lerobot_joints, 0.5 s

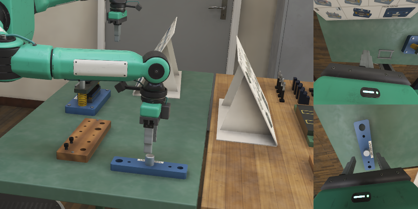R joints 83 66 -83 69 -93 90 13, 623 -608 85, -1 0 -100, 17 98 0, 65. L joints 99 59 -89 121 99 -95 46, 481 262 182, 0 0 -100, -30 -96 0, 0. Torso joints 619. Base. Camera 589 -1694 582, 4 94 -34, 100 -2 5
{"right_j1.pos": 82.8, "right_j2.pos": 65.9, "right_j3.pos": -82.5, "right_j4.pos": 69.1, "right_j5.pos": -93.0, "right_j6.pos": 90.1, "right_j7.pos": 13.1, "right_grip.pos": 59, "left_j1.pos": 99.1, "left_j2.pos": 58.8, "left_j3.pos": -88.8, "left_j4.pos": 121.3, "left_j5.pos": 98.6, "left_j6.pos": -95.0, "left_j7.pos": 45.7, "left_grip.pos": 0, "t1.pos": 619.1, "forward.pos": 0.0, "left.pos": 0.0, "turn_left.pos": 0.0}

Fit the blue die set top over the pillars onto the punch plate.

{"right_j1.pos": 82.1, "right_j2.pos": 65.9, "right_j3.pos": -82.6, "right_j4.pos": 69.6, "right_j5.pos": -93.2, "right_j6.pos": 89.1, "right_j7.pos": 13.4, "right_grip.pos": 59, "left_j1.pos": 99.1, "left_j2.pos": 58.8, "left_j3.pos": -88.8, "left_j4.pos": 121.3, "left_j5.pos": 98.6, "left_j6.pos": -95.0, "left_j7.pos": 45.7, "left_grip.pos": 0, "t1.pos": 619.1, "forward.pos": 0.0, "left.pos": 0.0, "turn_left.pos": 0.0}
